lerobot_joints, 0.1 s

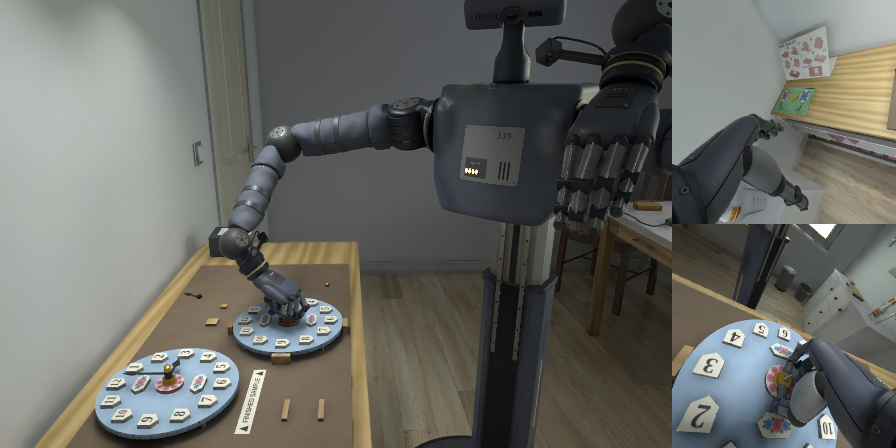R joints 69 68 -108 86 124 -66 -113, 363 -365 46, -7 -3 -100, -42 91 0, 9, tips 18 30 106, 18 63 108, 6 44 63, -10 41 57, -22 41 52. L joints 89 64 -55 122 76 -98 52, 475 268 456, 0 0 -100, -100 0 0, 96, tips 15 12 123, 21 -106 124, 4 -106 125, -12 -107 122, -28 -104 102. Torso joints 806. Base. Camera 1042 403 607, -71 -64 -30, -66 75 -2
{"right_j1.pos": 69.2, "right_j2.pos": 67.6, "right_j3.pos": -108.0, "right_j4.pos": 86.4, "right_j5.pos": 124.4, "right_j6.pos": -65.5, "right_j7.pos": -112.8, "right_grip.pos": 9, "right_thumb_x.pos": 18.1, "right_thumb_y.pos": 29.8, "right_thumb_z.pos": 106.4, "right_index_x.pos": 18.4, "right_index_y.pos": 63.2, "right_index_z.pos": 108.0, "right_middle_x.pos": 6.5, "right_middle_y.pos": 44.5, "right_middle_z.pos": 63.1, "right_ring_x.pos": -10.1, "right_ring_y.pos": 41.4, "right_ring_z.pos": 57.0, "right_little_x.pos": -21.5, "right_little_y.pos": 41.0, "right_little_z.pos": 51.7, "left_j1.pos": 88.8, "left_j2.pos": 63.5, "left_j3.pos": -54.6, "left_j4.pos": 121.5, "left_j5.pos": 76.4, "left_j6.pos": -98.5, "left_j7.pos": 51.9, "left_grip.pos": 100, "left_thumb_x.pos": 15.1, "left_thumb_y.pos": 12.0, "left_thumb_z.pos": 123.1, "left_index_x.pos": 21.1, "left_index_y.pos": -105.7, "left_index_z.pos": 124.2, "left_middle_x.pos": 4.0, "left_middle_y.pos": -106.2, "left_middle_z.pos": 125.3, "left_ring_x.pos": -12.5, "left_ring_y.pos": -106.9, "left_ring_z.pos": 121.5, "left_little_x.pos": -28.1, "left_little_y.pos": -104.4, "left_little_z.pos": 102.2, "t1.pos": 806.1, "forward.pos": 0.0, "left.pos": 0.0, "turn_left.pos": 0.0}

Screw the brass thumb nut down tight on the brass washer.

{"right_j1.pos": 65.5, "right_j2.pos": 74.2, "right_j3.pos": -105.9, "right_j4.pos": 91.1, "right_j5.pos": 128.7, "right_j6.pos": -51.9, "right_j7.pos": -99.6, "right_grip.pos": 0, "right_thumb_x.pos": 17.9, "right_thumb_y.pos": 35.3, "right_thumb_z.pos": 104.5, "right_index_x.pos": 19.3, "right_index_y.pos": 56.5, "right_index_z.pos": 105.5, "right_middle_x.pos": 6.5, "right_middle_y.pos": 44.7, "right_middle_z.pos": 62.7, "right_ring_x.pos": -10.5, "right_ring_y.pos": 41.7, "right_ring_z.pos": 56.7, "right_little_x.pos": -21.2, "right_little_y.pos": 41.2, "right_little_z.pos": 51.4, "left_j1.pos": 88.8, "left_j2.pos": 63.4, "left_j3.pos": -54.6, "left_j4.pos": 121.5, "left_j5.pos": 76.3, "left_j6.pos": -98.5, "left_j7.pos": 51.9, "left_grip.pos": 100, "left_thumb_x.pos": 15.1, "left_thumb_y.pos": 12.0, "left_thumb_z.pos": 123.1, "left_index_x.pos": 21.1, "left_index_y.pos": -105.7, "left_index_z.pos": 124.2, "left_middle_x.pos": 4.0, "left_middle_y.pos": -106.2, "left_middle_z.pos": 125.3, "left_ring_x.pos": -12.5, "left_ring_y.pos": -106.9, "left_ring_z.pos": 121.5, "left_little_x.pos": -28.1, "left_little_y.pos": -104.4, "left_little_z.pos": 102.2, "t1.pos": 806.1, "forward.pos": 0.0, "left.pos": 0.0, "turn_left.pos": 0.0}
